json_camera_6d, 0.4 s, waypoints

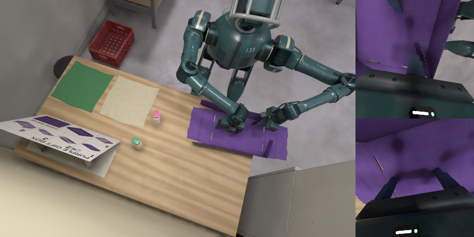R 263 56 1114, -5 35 94, 97 23 -3, 101. L 433 29 1107, -30 28 91, 22 -91 35, 0. Base. Camera 1883, 5 -35 -94
{"right": {"position": [0.263, 0.056, 1.114], "rotation": [0.221, -0.910, 0.350, 0.974, 0.226, -0.027], "gripper": 0.101}, "left": {"position": [0.433, 0.029, 1.107], "rotation": [-0.928, -0.307, -0.211, 0.220, -0.909, 0.354], "gripper": 0.000}, "base": [0.000, 0.000, 0.000]}

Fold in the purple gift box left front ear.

{"right": {"position": [0.261, 0.062, 1.128], "rotation": [0.232, -0.910, 0.343, 0.971, 0.234, -0.035], "gripper": 0.101}, "left": {"position": [0.429, 0.025, 1.110], "rotation": [-0.928, -0.306, -0.214, 0.220, -0.910, 0.350], "gripper": 0.000}, "base": [0.000, 0.000, 0.000]}
